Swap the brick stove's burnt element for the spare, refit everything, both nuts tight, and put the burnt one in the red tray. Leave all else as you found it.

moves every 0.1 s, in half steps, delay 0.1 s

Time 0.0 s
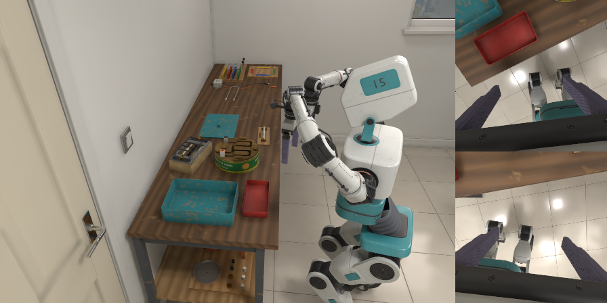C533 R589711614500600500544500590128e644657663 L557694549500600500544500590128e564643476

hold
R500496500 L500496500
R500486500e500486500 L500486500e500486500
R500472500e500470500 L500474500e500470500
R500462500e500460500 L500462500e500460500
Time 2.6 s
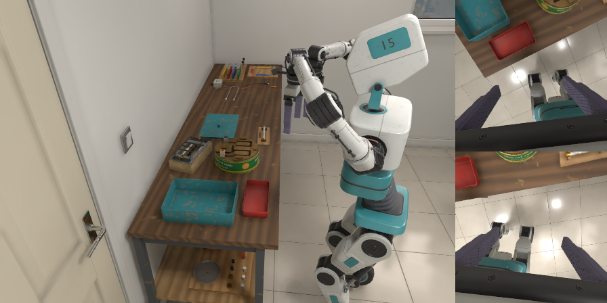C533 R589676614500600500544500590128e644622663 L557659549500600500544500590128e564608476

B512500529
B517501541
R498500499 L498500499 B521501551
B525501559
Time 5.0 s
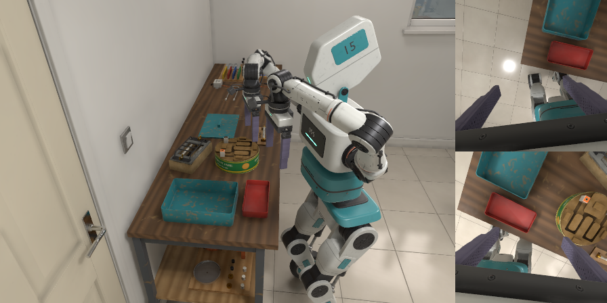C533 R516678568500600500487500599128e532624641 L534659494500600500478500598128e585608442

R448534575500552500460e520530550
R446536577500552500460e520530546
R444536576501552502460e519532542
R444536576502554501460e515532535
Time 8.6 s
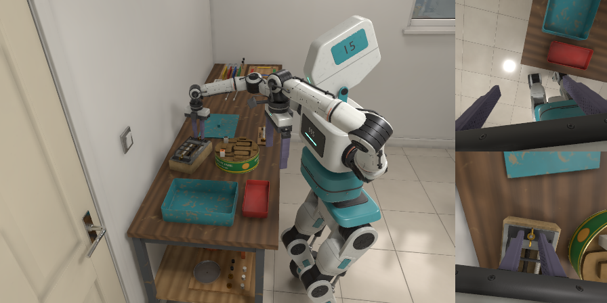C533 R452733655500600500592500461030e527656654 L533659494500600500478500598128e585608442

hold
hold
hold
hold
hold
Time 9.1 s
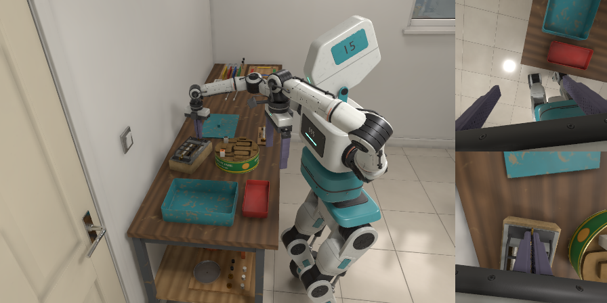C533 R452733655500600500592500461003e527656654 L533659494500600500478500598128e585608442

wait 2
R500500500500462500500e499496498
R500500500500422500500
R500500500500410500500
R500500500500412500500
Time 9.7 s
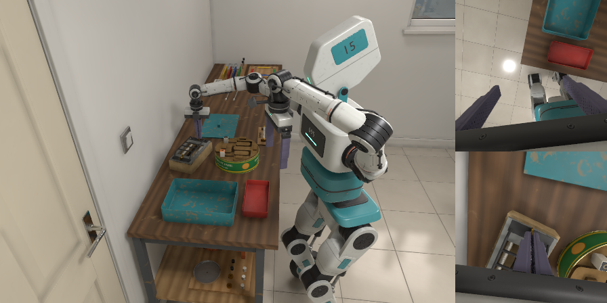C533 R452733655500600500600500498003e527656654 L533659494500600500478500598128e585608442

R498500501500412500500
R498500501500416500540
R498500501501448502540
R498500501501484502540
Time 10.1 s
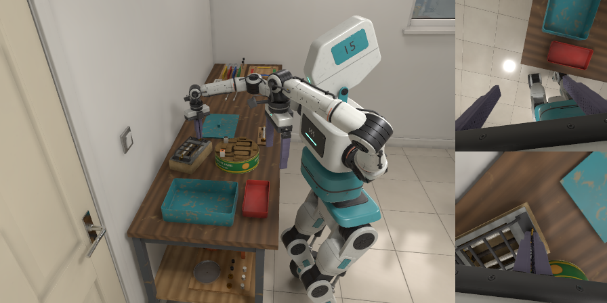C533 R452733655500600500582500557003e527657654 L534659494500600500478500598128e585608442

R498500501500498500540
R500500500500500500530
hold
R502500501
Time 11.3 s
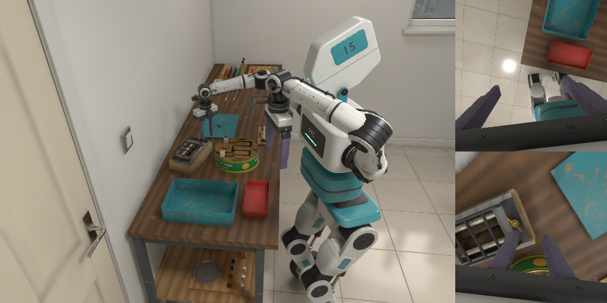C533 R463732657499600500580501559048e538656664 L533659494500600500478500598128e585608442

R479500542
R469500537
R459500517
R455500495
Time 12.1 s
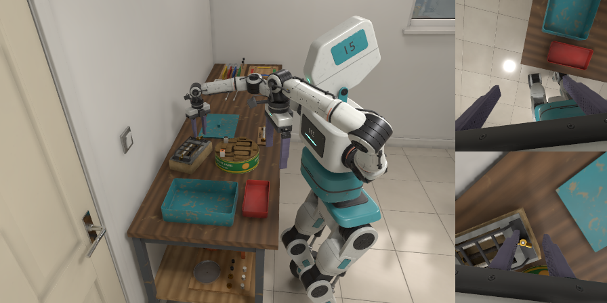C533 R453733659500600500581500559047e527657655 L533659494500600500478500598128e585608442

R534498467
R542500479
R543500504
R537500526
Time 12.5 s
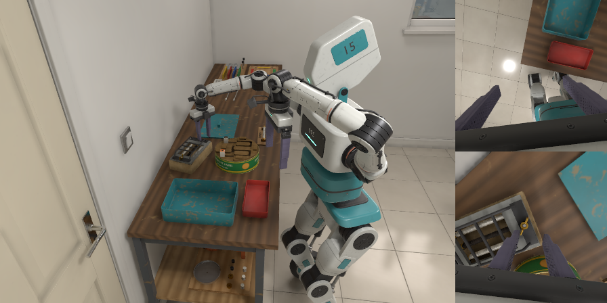C533 R460732653499600500580501559048e534656661 L533659494500600500478500598128e585608442

R519500540e514496512
R496500547
R479500542
R471500536
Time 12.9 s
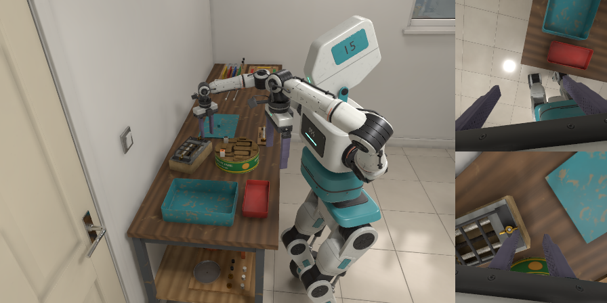C533 R462732662500600499580501560048e538655664 L534659494500600500478500598128e585608442

R460500519
R455500495
R465500473
R479500458
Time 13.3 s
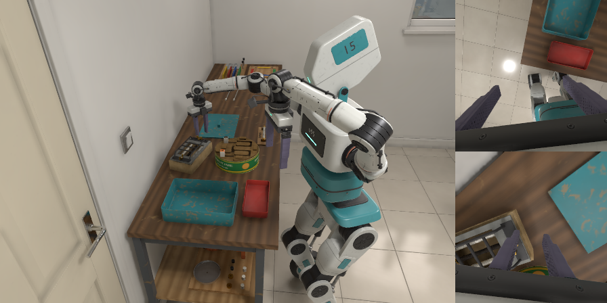C533 R454732664500600500581500559047e529657657 L534659494500600500478500598128e585608442

R499500456
R517498461
R534498467
R541498477
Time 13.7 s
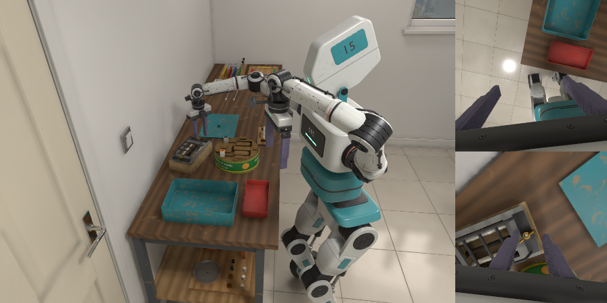C533 R455732655500600500581500559048e529656657 L533659494500600500478500598128e585608442

R542500502
R539500526
R521500540
R497502545
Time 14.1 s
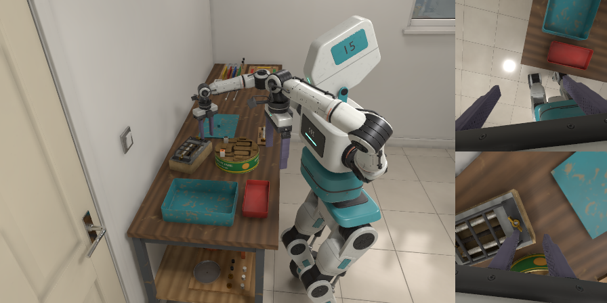C533 R463732657499600500580501559048e538656664 L533659494500600500478500598128e585608442

R480502544
R472500538
R462500518
R455500497
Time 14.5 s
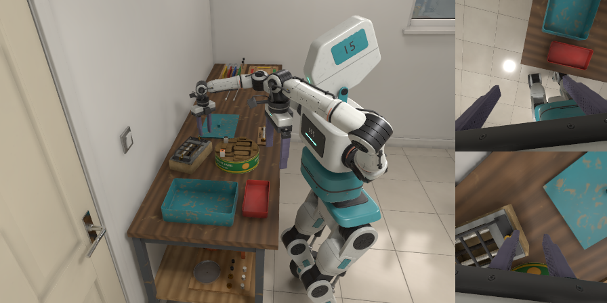C533 R459732665500600499581501559048e535656662 L533659495500600500478500598128e585608442

R463500476
R478500461
R499498454e502486501
R517498459
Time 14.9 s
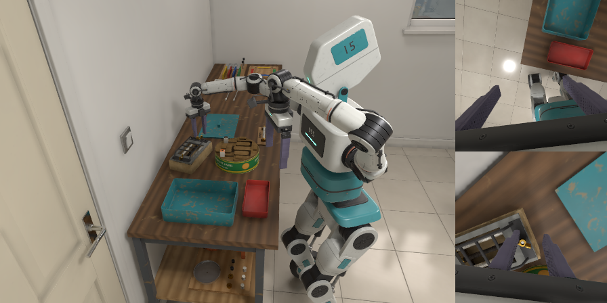C533 R453732660500600500581500559047e528657655 L533659495500600500478500598128e585608442

R533498465
R541498477
R542500502
R539502524
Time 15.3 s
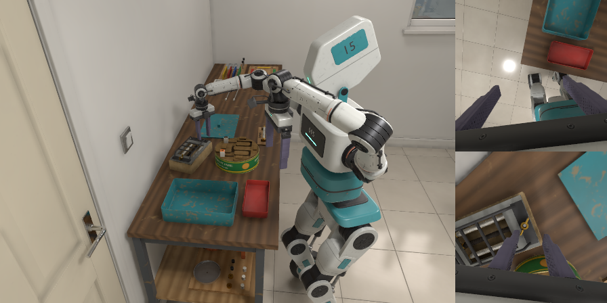C533 R460732653499600500581501559048e533654660 L533659494500600500478500598128e585608442

R521500540
R498500547
R482500543
R474500537
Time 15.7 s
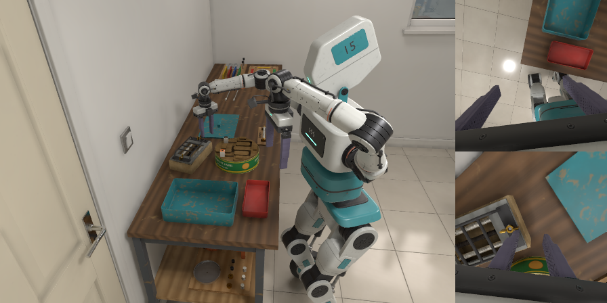C533 R462731661499600499580501560048e538656664 L534659494500600500478500598128e585608442

R462500520
R456500499
R461500476
R476500461
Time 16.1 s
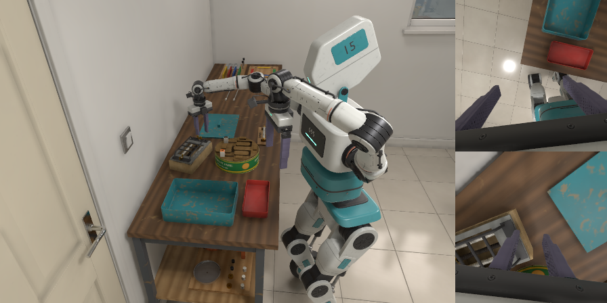C533 R455731664500600500581500559047e530657657 L534659494500600500478500598128e585608442

R497500455
R517498459
R531498465
R531500480
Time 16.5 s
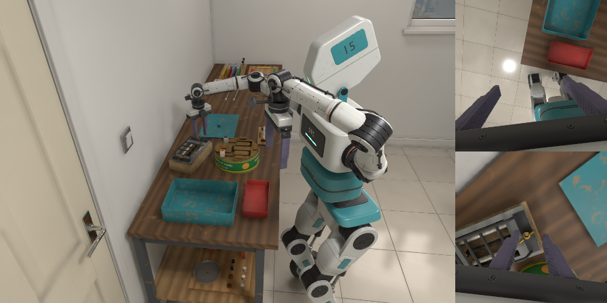C533 R455731655500600500580500559048e529656657 L533659494500600500478500598128e585608442

R495502497
R459500508
R464500507
hold
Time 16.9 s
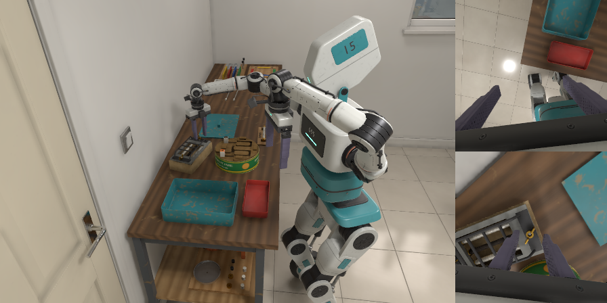C533 R453731655500600500581500559048e529656656 L533659494500600500478500598128e585608442

R501500502
R500500500500500500460
R500500500500500500460
R500500500500500500460
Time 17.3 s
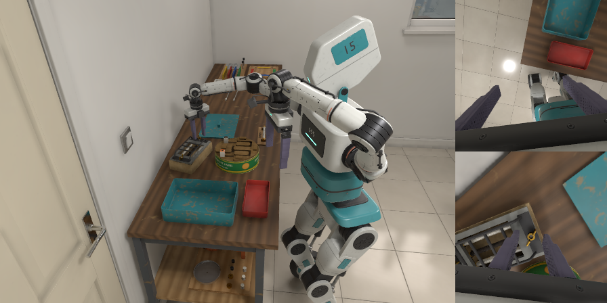C533 R452731655500600500581500559048e527656654 L533659494500600500478500598128e585608442

hold
hold
R499500498500500500467
hold
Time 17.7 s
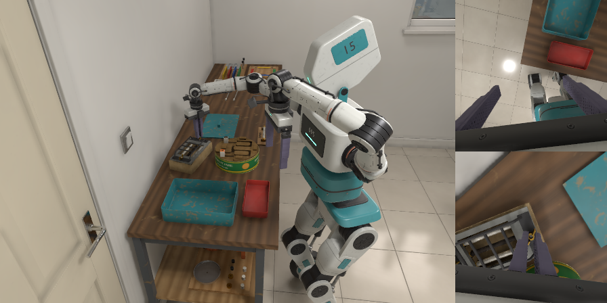C533 R452731655500600500581500559006e527656654 L533659494500600500478500598128e585608442

R500500500
hold
hold
hold
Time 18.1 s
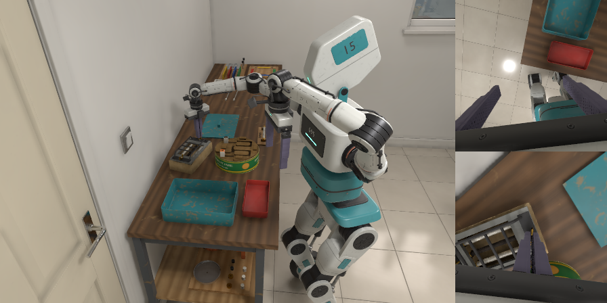C533 R452731655500600500581500559003e527656654 L534659494500600500478500598128e585608442

R500494500
R500488500
R500484500
R500482500
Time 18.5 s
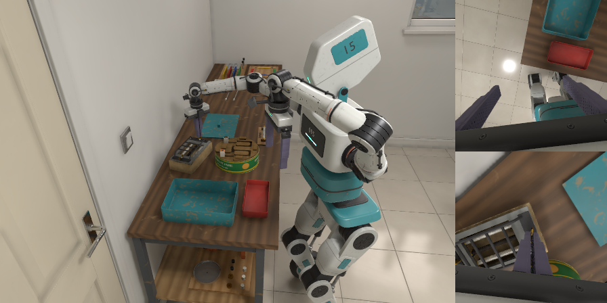C533 R452730655500600500581500559003e527656654 L533659494500600500478500598128e585608442

R500488500
R500496500
hold
hold
R504480507
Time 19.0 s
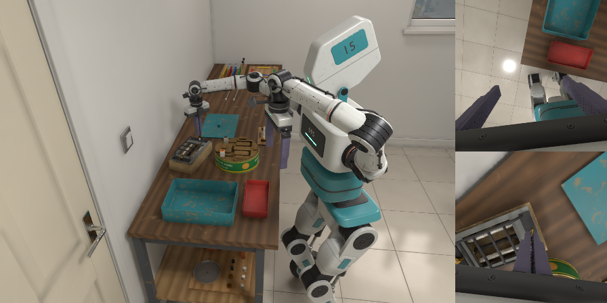C533 R452728655500600500581500559003e527655654 L533659494500600500478500598128e585608442

R510462518
R522466544
R536488570
R540520578
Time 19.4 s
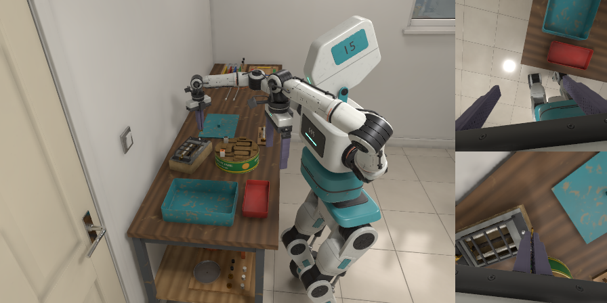C533 R456722662500600500581501559003e530653657 L533659494500600500478500598128e585608442

R536550569
R521576542
R509590516
R503578503
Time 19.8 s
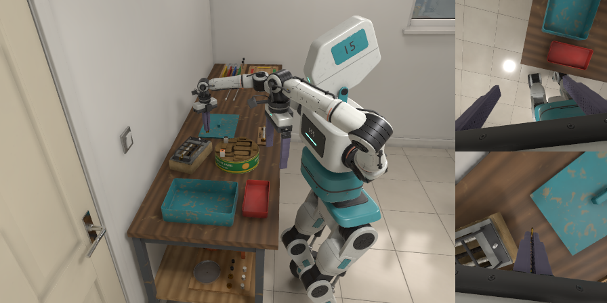C533 R462734674500600499581500559003e536658663 L534659494500600500478500598128e585608442

R500558500
R498538501
R500528500
R499524498
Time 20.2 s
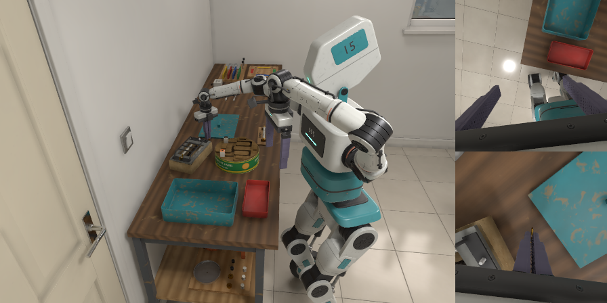C533 R462746674500600500581500559003e535663663 L533659494500600500478500598128e585608442

R499520498500500500527
R500512500
hold
hold
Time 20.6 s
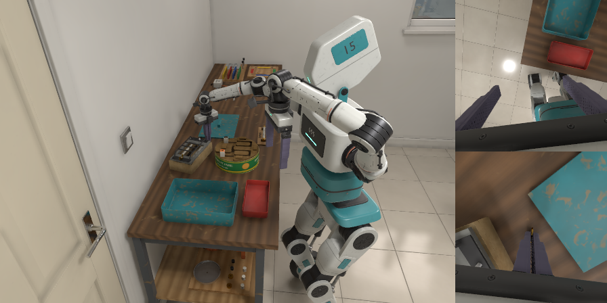C533 R462750674500600500581500559003e534664662 L534659494500600500478500598128e585608442

hold
hold
hold
hold
R500482500
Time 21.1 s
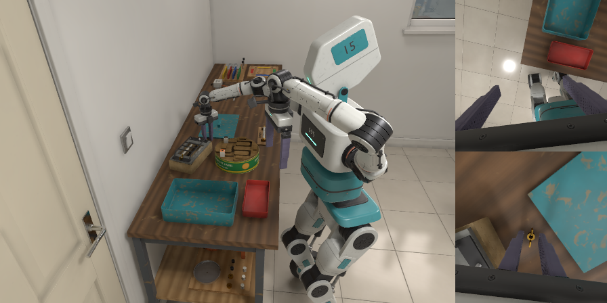C533 R462750674500600500581500559030e534664662 L534659494500600500478500598128e585608442

R500460500
R500436500
R500420500e509466503
R502410499
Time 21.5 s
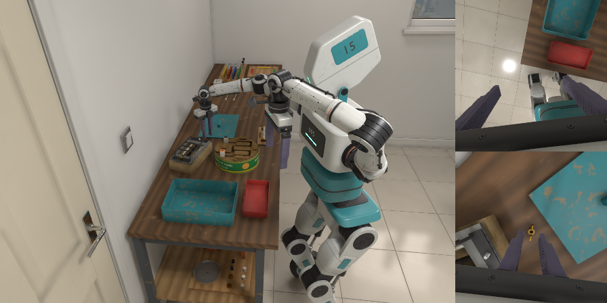C533 R462739674500600500581500559030e536662663 L533659494500600500478500598128e585608442

R507410496
R520420490
R532436482
R534458481
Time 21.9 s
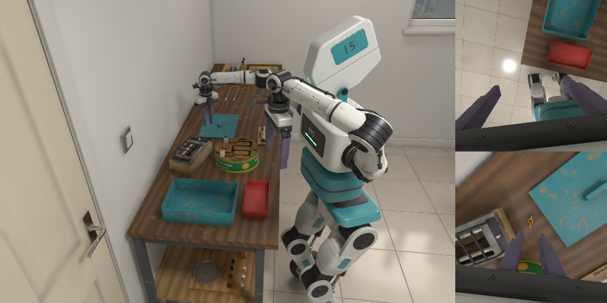C533 R465721673500600500581501559030e539655665 L533659494500600500478500598128e585608442

R528478483
R514492490
hold
R500500500
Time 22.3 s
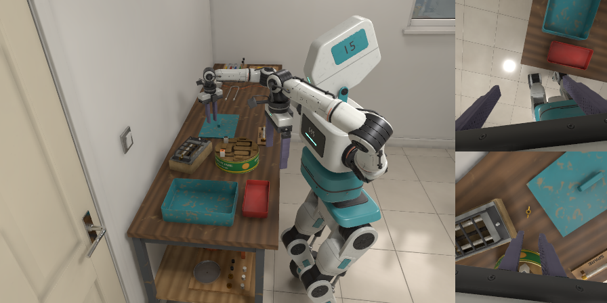C533 R470716670500600500581500559030e545654669 L534659494500600500478500598128e585608442

R500500500500500500500
R500500500
B500500501
B500500509
B501500525
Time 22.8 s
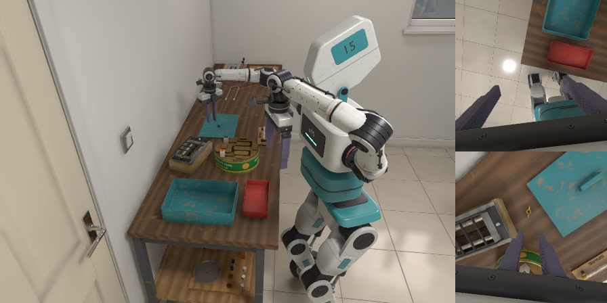C533 R470716669500600500580500560030e545654669 L534659494500600500478500598128e585608442

R499500498 B502500542
R498500494 B503500555
R499500496 L501500498 B504500561
B504500562
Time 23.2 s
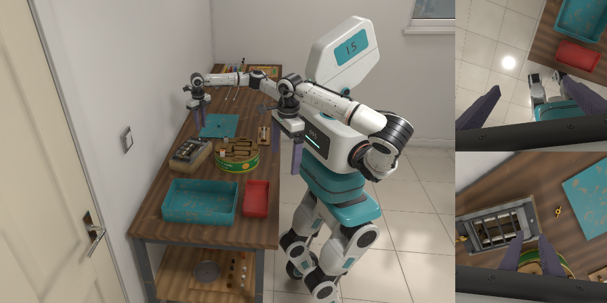C533 R453716648500600500571500570030e530654660 L541659484500600500465500594128e597608439

B503500558
R500500500 L500500500 B502500548
B501501534
R501500502 B501501517
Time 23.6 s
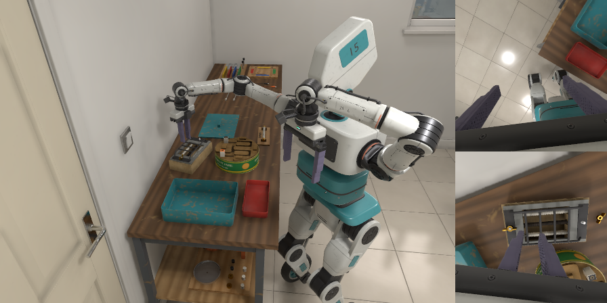C533 R437716620500600500559500581030e510654644 L551659472500600500450500586128e615608438

R502500506 L499500502
hold
hold
hold
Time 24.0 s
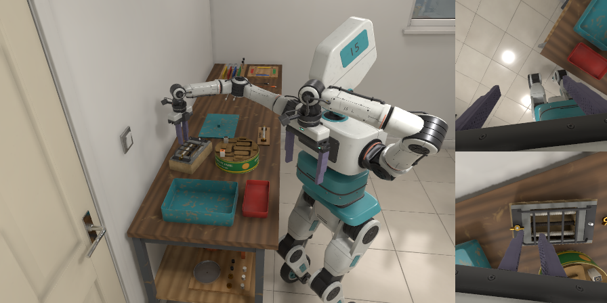C533 R436716618500600500557500582030e507654641 L552659472500600500448500586128e618608438

hold
hold
hold
R499502498500512500500
R498502494500526500500
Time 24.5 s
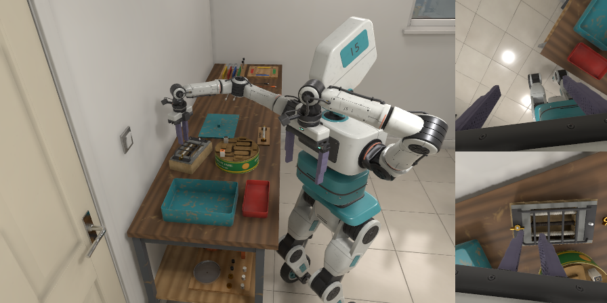C533 R436716617500600500557500582030e507654641 L552659472500600500448500586128e618608438

R495504491500542500500
R495506489500554500500
R495506489500560500500
R495506489500562500500
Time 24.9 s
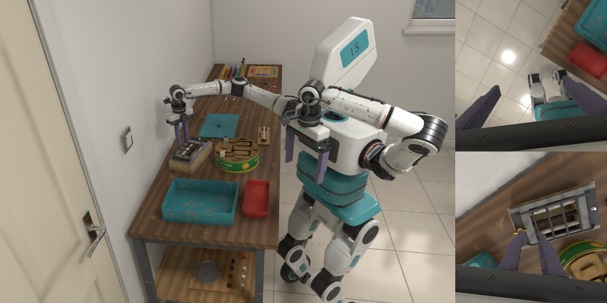C533 R435717616500600500579500561030e507654640 L552659472500600500448500586128e618608438

R494506487500564500500
R494506487500564500500
R493506490500562500500
R493506490500562500500e495490489
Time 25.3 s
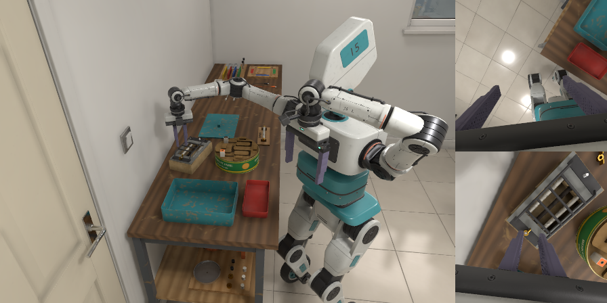C533 R434718613500600500599500516030e505654638 L552659472500600500448500586128e618608438

R494506487500560500500
R495504489500554500500
R498504492500540500500
R497502497500528500500
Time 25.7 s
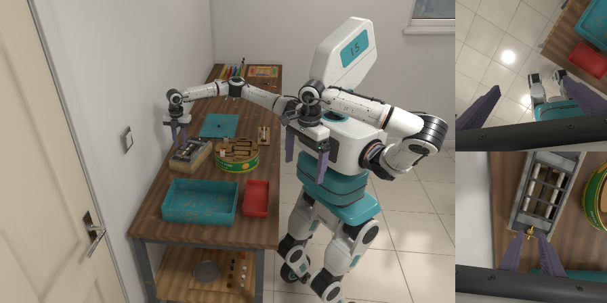C533 R433720610500600500596500472030e503653635 L552659472500600500448500586128e618608438

R498500499500514500500
R499500498
hold
hold
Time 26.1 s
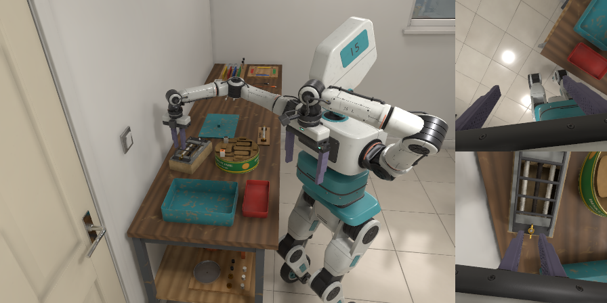C533 R432720610500600500591500459030e503653635 L552659472500600500448500586128e618608438

R499514498
R499530496501498502500
R499540496
R499542498500498500500
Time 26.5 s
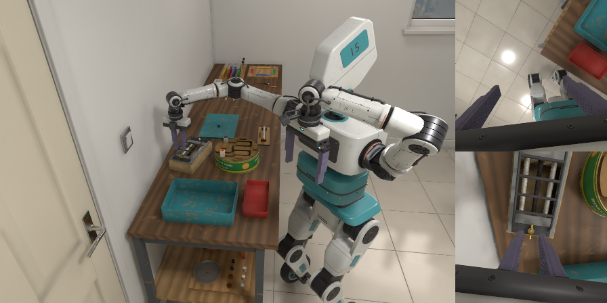C533 R432723609500600500592500460030e503654635 L552659472500600500448500586128e618608438

R501534498
R500524500
R500518500
R500516500
